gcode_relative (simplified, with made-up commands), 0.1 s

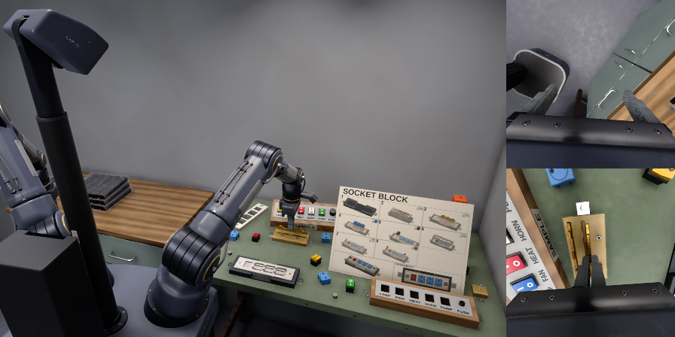R 605 -372 64, 0 0 -100, -99 13 0, 2. L 331 471 180, 0 0 -100, 92 40 0, 110. Base. Camera -561 -511 877, 88 21 -43, 22 -97 -3

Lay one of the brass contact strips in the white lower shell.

T1 G91 G1 X-22.1 Y4.8 Z2.8 A0.0 B0.0 C0.0 S0.0
T2 G91 G1 X-0.2 Y0.3 Z0.0
